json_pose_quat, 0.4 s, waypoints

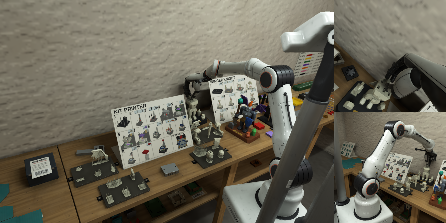R 801 158 185, 16 1 -99, 88 45 15, 12, tips 22 51 176, 34 85 177, 8 84 177, -14 61 79, -31 60 72. Base. Camera -479 646 853, 83 -22 -51, -22 -97 6
{"arm": {"position": [0.801, 0.158, 0.185], "rotation": [0.068, 0.523, 0.848, 0.046], "gripper": 0.012, "thumb": [0.022, 0.051, 0.176], "index": [0.034, 0.085, 0.177], "middle": [0.008, 0.084, 0.177], "ring": [-0.014, 0.061, 0.079], "little": [-0.031, 0.060, 0.072]}, "base": [0.000, 0.000, 0.000]}

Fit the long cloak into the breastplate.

{"arm": {"position": [0.801, 0.158, 0.180], "rotation": [0.064, 0.523, 0.848, 0.047], "gripper": 0.000, "thumb": [0.023, 0.069, 0.169], "index": [0.032, 0.073, 0.173], "middle": [0.008, 0.076, 0.174], "ring": [-0.014, 0.061, 0.078]}}
